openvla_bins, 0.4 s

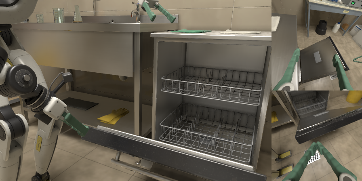R -166 124 713, 51 59 63, 70 14 -70, 0. L 131 -345 1088, 49 76 -43, -76 13 -63, 124. Camera 905, 0 -96 -29

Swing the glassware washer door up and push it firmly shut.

127 187 160 133 135 142 0 131 148 95 143 131 126 169
